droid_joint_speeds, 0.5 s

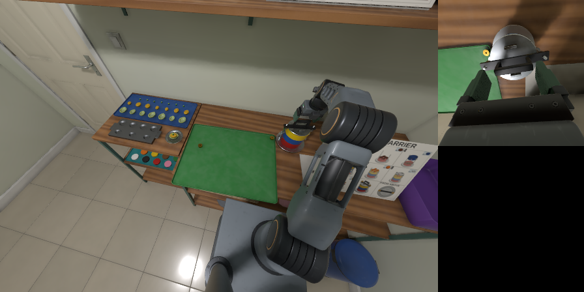R joints 11 42 73 4 54 -22, 643 -105 211, 20 2 -98, 15 -99 1, 85. Torso joints 547. Base. Head 14 55. Camera 9 184 744, 55 14 -82, 25 -97 0

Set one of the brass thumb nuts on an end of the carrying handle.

[-0.40, -0.24, 0.46, -0.10, -0.17, 0.34, 0.64, 0.000, 0.000, 0.000, 0.000, 0.00, 0.00]
